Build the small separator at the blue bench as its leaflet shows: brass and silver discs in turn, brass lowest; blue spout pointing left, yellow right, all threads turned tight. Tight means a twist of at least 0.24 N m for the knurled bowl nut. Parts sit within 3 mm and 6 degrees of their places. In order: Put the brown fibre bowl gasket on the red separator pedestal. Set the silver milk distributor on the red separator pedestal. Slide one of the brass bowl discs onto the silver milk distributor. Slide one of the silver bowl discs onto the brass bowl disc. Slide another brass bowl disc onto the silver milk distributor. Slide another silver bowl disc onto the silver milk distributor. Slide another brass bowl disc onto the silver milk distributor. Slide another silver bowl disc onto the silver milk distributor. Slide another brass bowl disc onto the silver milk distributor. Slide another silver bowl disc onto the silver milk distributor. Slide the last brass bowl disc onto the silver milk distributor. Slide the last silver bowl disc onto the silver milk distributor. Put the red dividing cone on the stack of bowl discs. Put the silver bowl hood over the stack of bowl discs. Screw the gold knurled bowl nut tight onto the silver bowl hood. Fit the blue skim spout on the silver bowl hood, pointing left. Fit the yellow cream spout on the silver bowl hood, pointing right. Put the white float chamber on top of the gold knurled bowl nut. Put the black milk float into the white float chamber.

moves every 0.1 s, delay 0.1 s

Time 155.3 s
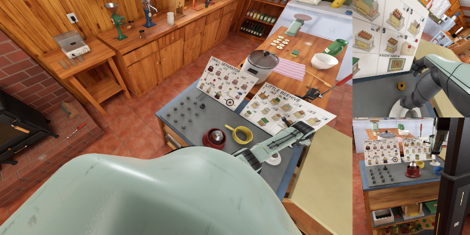C557 R684690322499600500600501502080t520506649i530606650m508606650r487548580e577631280

R503527501500501499500
R500514501
hold
hold
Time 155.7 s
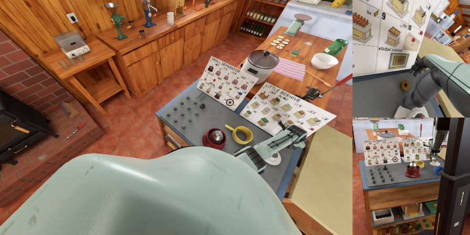C557 R685697322499600500600501501080t520506649i530606650m508606650r487548580e578629280

hold
hold
R501508501t500502500i500499500m500499500
R502515502t500505500i500495500m500495500
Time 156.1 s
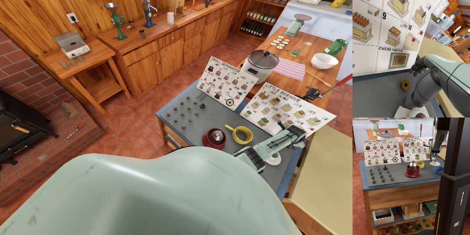C557 R685698322500600500600500501080t520506649i530606650m508606650r487548580e578629281

R501516502t500509500i500492500m500492500
R501514502t500511500i500489500m500490500
R500508501t500512500i500489500m500489500
R499502500t500511500i500489500m500489500
